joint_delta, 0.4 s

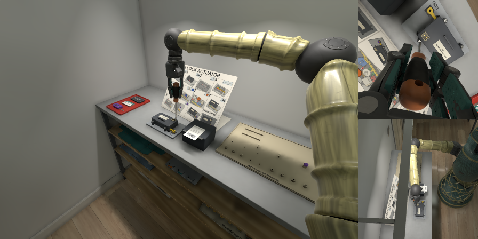R joints 121 31 71 84 -64 -91 -116, 814 -119 193, 1 -1 -100, 25 97 -1, 30. Torso joints 483. Base. Camera 138 -16 491, 82 -14 -55, -17 -98 0

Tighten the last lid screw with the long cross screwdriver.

R510497475505513517674470 B500500500
